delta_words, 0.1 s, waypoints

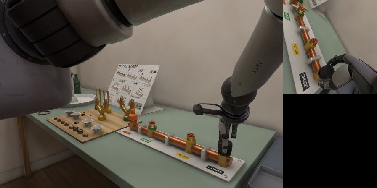R 233 255 501, -1 100 -1, 36 1 93, 47, tips 12 9 105, 20 68 105, 6 69 106, -9 34 55. Base. Camera 318, 0 20 98, 100 1 0

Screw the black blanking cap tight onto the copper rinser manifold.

R right 2 up 1 ccw 6 open 1t500500500i500500500m500500500r500500499 B500499500
